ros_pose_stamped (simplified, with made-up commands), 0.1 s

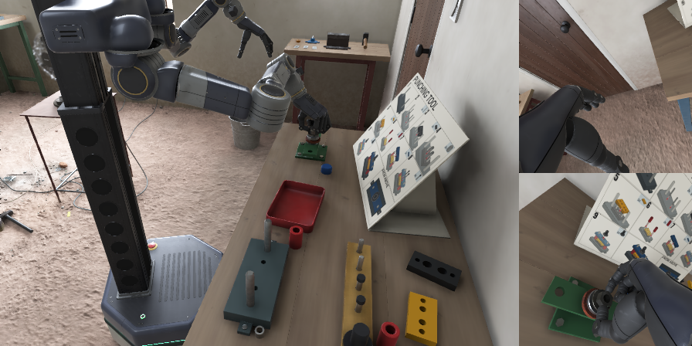R 563 -40 894, 0 0 -100, 85 -53 0, 11, tips 17 28 107, 18 65 108, 6 44 74, -10 40 66, -22 39 60. L 425 338 1052, 0 0 -100, -100 0 0, 96, tips 15 12 123, 21 -106 124, 4 -106 125, -13 -107 122, -28 -104 102. Base. Camera 227 -1031 1425, 13 82 -55, 99 -15 0
right_pose: {position: {x: 0.5630, y: -0.0401, z: 0.8936}, orientation: {x: 0.874, y: 0.485, z: 0.001, w: 0.002}}
right_gripper: {position: 0.0112}
right_thumb: {thumb_x: 0.0174, thumb_y: 0.0281, thumb_z: 0.1066}
right_index: {index_x: 0.0176, index_y: 0.0649, index_z: 0.1083}
right_middle: {middle_x: 0.0065, middle_y: 0.0439, middle_z: 0.0743}
right_ring: {ring_x: -0.0100, ring_y: 0.0400, ring_z: 0.0659}
right_little: {little_x: -0.0217, little_y: 0.0389, little_z: 0.0596}
left_pose: {position: {x: 0.4253, y: 0.3376, z: 1.0522}, orientation: {x: 0.707, y: -0.707, z: 0.000, w: 0.002}}
left_gripper: {position: 0.0960}
left_thumb: {thumb_x: 0.0151, thumb_y: 0.0120, thumb_z: 0.1231}
left_index: {index_x: 0.0211, index_y: -0.1057, index_z: 0.1242}
left_middle: {middle_x: 0.0040, middle_y: -0.1062, middle_z: 0.1253}
left_ring: {ring_x: -0.0125, ring_y: -0.1069, ring_z: 0.1215}
left_little: {little_x: -0.0281, little_y: -0.1044, little_z: 0.1022}
base: {forward: 0.0000, left: 0.0000, turn_left: 0.000}

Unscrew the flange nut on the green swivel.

right_pose: {position: {x: 0.5642, y: -0.0404, z: 0.8925}, orientation: {x: 0.833, y: 0.553, z: 0.001, w: 0.001}}
right_gripper: {position: 0.0000}
right_thumb: {thumb_x: 0.0183, thumb_y: 0.0400, thumb_z: 0.1006}
right_index: {index_x: 0.0200, index_y: 0.0514, index_z: 0.1008}
right_middle: {middle_x: 0.0065, middle_y: 0.0439, middle_z: 0.0718}
right_ring: {ring_x: -0.0100, ring_y: 0.0400, ring_z: 0.0634}
right_little: {little_x: -0.0207, little_y: 0.0389, little_z: 0.0576}
left_pose: {position: {x: 0.4253, y: 0.3371, z: 1.0523}, orientation: {x: 0.707, y: -0.707, z: 0.000, w: 0.002}}
base: {forward: -0.0001, left: -0.0001, turn_left: 0.000}
